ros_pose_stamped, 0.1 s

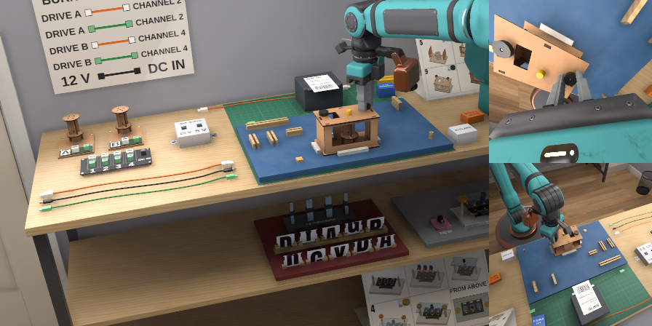R 541 353 120, 0 0 -100, 86 -51 0, 22. Camera -995 382 808, 86 17 -48, 15 -99 -8
pose: {position: {x: 0.5406, y: 0.3532, z: 0.1205}, orientation: {x: 0.869, y: 0.496, z: 0.000, w: 0.001}}
gripper: {position: 0.0223}

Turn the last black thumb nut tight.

pose: {position: {x: 0.5410, y: 0.3532, z: 0.1200}, orientation: {x: 0.871, y: 0.492, z: 0.003, w: -0.001}}
gripper: {position: 0.0363}
